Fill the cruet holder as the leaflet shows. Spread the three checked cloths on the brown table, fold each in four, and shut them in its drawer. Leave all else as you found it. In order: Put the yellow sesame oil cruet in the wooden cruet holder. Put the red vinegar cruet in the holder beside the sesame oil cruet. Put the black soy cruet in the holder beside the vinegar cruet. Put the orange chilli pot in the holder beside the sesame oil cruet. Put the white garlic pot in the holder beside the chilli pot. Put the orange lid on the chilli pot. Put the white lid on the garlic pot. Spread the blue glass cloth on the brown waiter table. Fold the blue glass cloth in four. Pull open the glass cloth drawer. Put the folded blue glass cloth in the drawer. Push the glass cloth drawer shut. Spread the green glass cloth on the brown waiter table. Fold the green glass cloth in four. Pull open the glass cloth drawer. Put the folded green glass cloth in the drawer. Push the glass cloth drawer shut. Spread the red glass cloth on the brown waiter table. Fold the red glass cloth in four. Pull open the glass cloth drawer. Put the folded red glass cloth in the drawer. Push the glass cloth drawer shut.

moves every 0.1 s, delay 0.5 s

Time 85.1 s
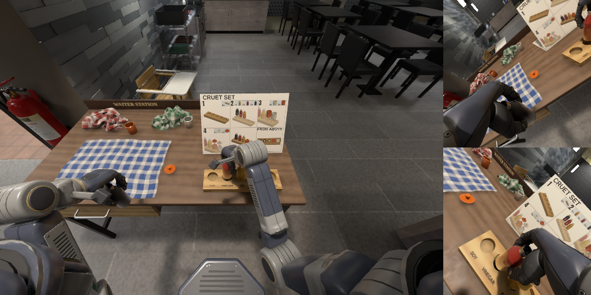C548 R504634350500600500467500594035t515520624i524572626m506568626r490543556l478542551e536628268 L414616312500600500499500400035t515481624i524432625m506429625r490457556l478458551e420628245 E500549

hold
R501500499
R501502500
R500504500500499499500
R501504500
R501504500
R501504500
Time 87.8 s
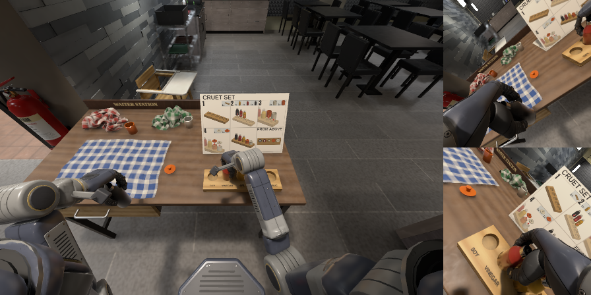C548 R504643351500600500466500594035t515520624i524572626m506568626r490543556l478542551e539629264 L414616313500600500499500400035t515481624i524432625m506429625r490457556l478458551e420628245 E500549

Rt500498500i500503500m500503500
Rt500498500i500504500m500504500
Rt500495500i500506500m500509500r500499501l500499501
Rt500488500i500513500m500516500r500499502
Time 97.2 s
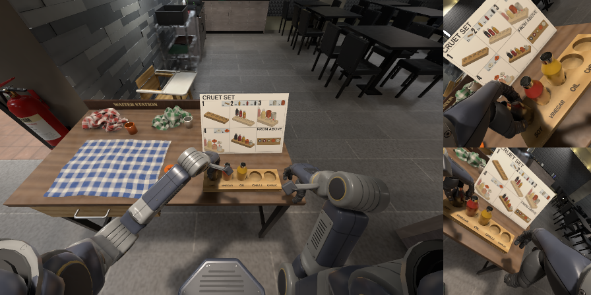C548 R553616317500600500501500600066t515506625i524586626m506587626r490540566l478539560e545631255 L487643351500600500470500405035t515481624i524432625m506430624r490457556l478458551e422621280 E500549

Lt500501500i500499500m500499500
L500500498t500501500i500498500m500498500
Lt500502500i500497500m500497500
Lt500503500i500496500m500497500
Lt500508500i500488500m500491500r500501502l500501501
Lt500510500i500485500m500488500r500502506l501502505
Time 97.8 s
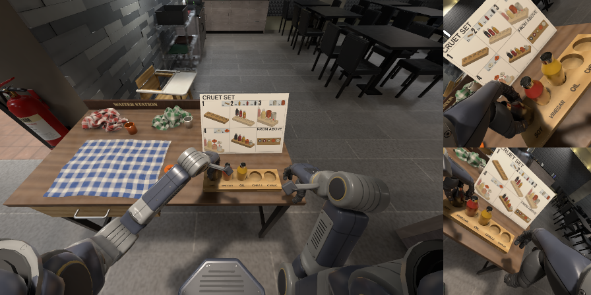C548 R553616317500600500501500600066t515506625i524586626m506587626r490540566l478539560e545631255 L487643351500600500470500405036t515482625i524432625m506429625r490457556l478458551e422621280 E500549

Lt500507500r500501504l500501503
Lr500502504l501501505
Lr500501505l501501504
Ll501501504
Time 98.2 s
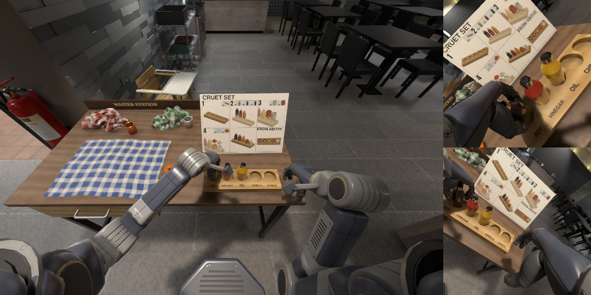C548 R553616317500600500501500600066t515506625i524586626m506587626r490540566l478539560e545631255 L487643350500600500470500405042t515484625i524428625m506426625r490457556l478458551e422621280 E500549

Lr500499503l500500502
Ll500500501
Lm500499501r500500501
hold
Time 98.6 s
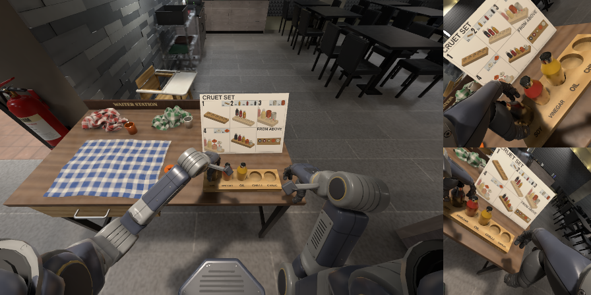C548 R553616317500600500501500600066t515506625i524586626m506587626r490540566l478539560e545631255 L487643350500600500470500405064t515493625i524414625m506414625r490459561l478460555e422621280 E500549

L500494499
L500486499
L500476500
L500467500
L498461498
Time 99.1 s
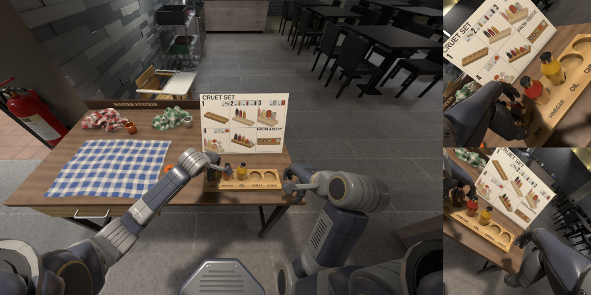C548 R553616317500600500501500600066t515506625i524586626m506587626r490540566l478539560e545631255 L487643350500600500470500405065t515494625i524414625m506413625r490460566l479461559e422621280 E500549

L495459496
L487465490500498500500e493488514
L477476484500495500500
L468487479500493500500
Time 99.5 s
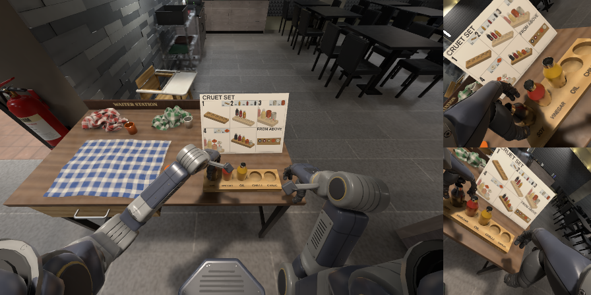C548 R553616317500600500501500600066t515506625i524586626m506587626r490540566l478539560e545631255 L487637350500600500470500405065t515494625i524414625m506413626r490460566l479461559e422620283 E500549

L462494475500492501500
L459497473500492501500
L458498472500492500500
L458498472499492500500e494513463
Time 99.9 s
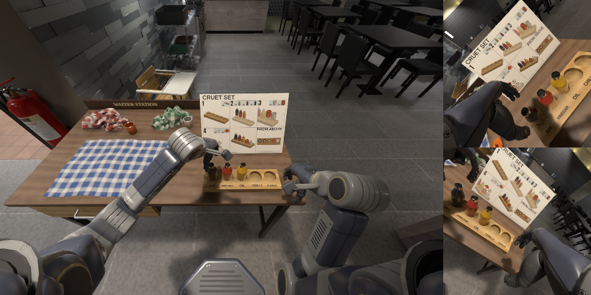C548 R553616316500600500501500600066t515506625i524586626m506587626r490540566l478539560e545631255 L484621348500600500471500404065t515494625i524414625m506413626r490460566l479461559e420614291 E500549

L459498472499492501500e497511464
L463499475500493501500e502510466
L468499478500494501500e506509471
L476499484499495500500
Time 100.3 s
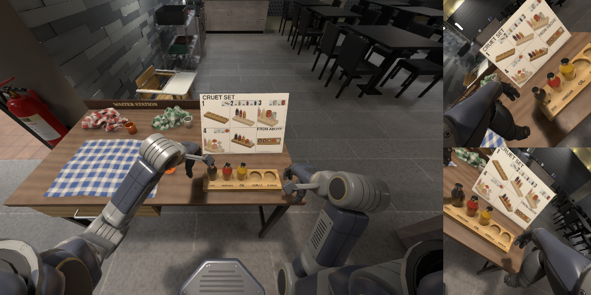C548 R553616316500600500501500600066t515506625i524586626m506587626r490540566l478539560e545631255 L469617339500600501482501402065t515494625i524414625m506413626r490460566l479461559e416619281 E500549

L485500489499497500500
L492500494
hold
hold
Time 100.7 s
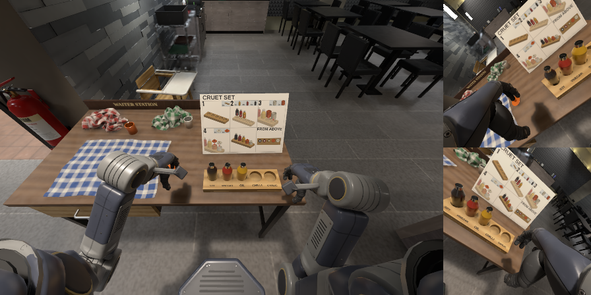C548 R553616317500600500501500600066t515506625i524586626m506587626r490540566l478539560e545631255 L451616327500600501494501400065t515494625i524414625m506413626r490460566l479461559e415624265 E500549

hold
B501503500
B503509500
B506518500
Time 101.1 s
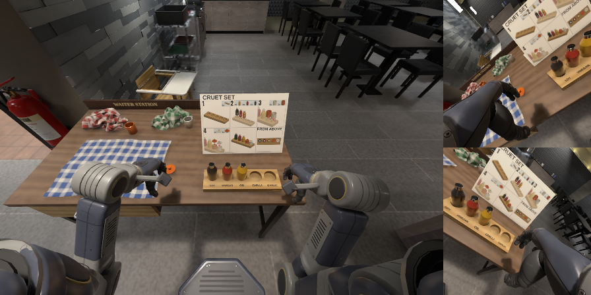C548 R553616317500600500501500600066t515506625i524586626m506587626r490540566l478539560e545631255 L443616323500600500499500400065t515494625i524414625m506413626r490460566l479461559e418627258 E500549

B508527500
B511535500
B513542500
B515548500
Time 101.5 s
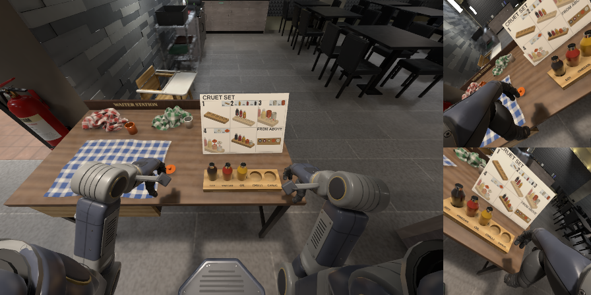C548 R553616317500600500501500600066t515506625i524586626m506587626r490540566l478539560e545631255 L443616323500600500499500400065t515494625i524414625m506413626r490460566l479461559e417627258 E500549

B517554500
B518558500
B519561500
B520563500
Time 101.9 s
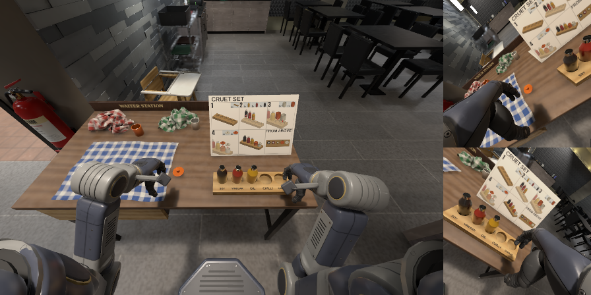C548 R553616317500600500501500600066t515506625i524586626m506587626r490540566l478539560e546631255 L443616323500600500499500400065t515494625i524414625m506413626r490460566l479461559e419627257 E500549

B521565500
B520565500
B520564500
B519561500
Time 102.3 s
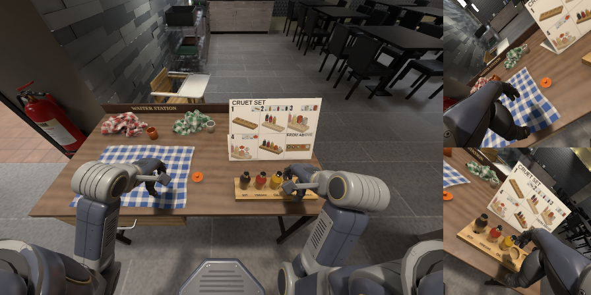C548 R553616317500600500501500600066t515506625i524586626m506587626r490540566l478539560e548631254 L443616323500600500499500400065t515494625i524414625m506413626r490460566l479461559e421627257 E500549

B518558500
B517554500
B515548500
B513541501
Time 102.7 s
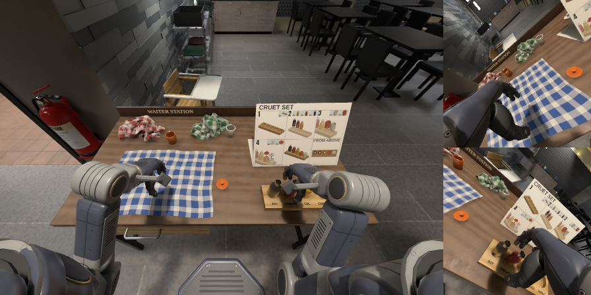C548 R553616317500600500501500600066t515506625i524586626m506587626r490540566l478539560e549631254 L443616322500600500499500400065t515494625i524414625m506413626r490460566l479461559e421627257 E500549

B511534501
B508527500
B506519499
B503510500
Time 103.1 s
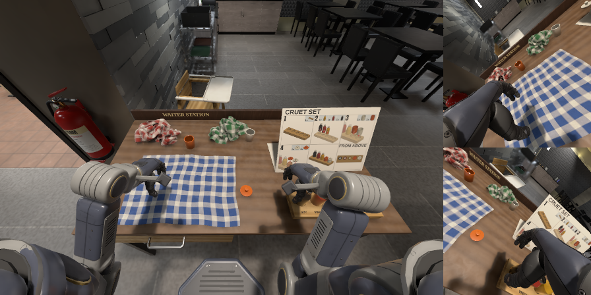C548 R553616317500600500501500600066t515506625i524586626m506587626r490540566l478539560e548631254 L443616322500600500499500400065t515494625i524414625m506413626r490460566l479461559e421627257 E500549

hold
hold
hold
hold
